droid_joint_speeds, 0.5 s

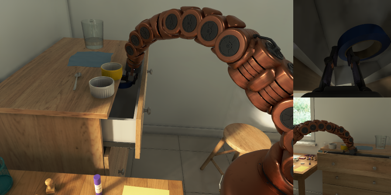R joints -13 19 8 13 -21 17 52, 800 -24 862, 36 -15 -92, 67 73 14, 21. Torso joints 540. Camera 65 571 1348, 61 -59 -53, -68 -74 4

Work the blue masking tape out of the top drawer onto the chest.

[0.05, 0.05, -0.17, -0.15, -0.11, 0.28, -0.36, 1.00, 0.000]
